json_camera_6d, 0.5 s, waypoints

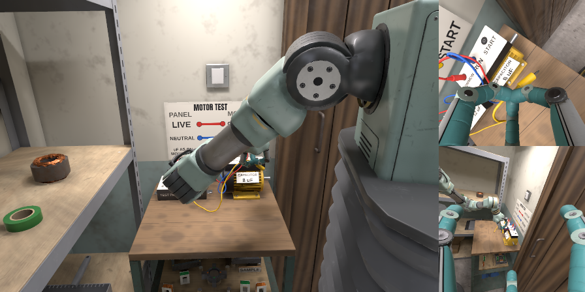R 610 -229 701, -95 0 30, 30 -5 95, 142, tips 0 -82 147, 71 41 147, -71 41 147. L 117 56 951, 7 65 75, 91 26 -31, 0, tips 0 4 134, 7 -3 135, -7 -3 134. Base. Camera 558, -2 -94 -35
{"right": {"position": [0.610, -0.229, 0.701], "rotation": [-0.018, -0.999, -0.044, 0.296, -0.047, 0.954], "gripper": 0.142, "thumb": [0.000, -0.082, 0.147], "index": [0.071, 0.041, 0.147], "middle": [-0.071, 0.041, 0.147]}, "left": {"position": [0.117, 0.056, 0.951], "rotation": [0.400, -0.710, 0.579, 0.914, 0.262, -0.309], "gripper": 0.000, "thumb": [0.000, 0.004, 0.134], "index": [0.007, -0.003, 0.135], "middle": [-0.007, -0.003, 0.134]}, "base": [0.000, 0.000, 0.000]}

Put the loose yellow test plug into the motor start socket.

{"right": {"position": [0.610, -0.228, 0.700], "rotation": [-0.019, -0.999, -0.043, 0.296, -0.047, 0.954], "gripper": 0.142, "thumb": [0.000, -0.082, 0.147], "index": [0.071, 0.041, 0.147], "middle": [-0.071, 0.041, 0.147]}, "left": {"position": [0.129, -0.022, 0.986], "rotation": [0.811, -0.459, 0.363, 0.561, 0.787, -0.256], "gripper": 0.034, "thumb": [0.000, -0.020, 0.110], "index": [-0.024, 0.014, 0.096], "middle": [0.024, 0.014, 0.096]}, "base": [0.000, 0.000, 0.000]}
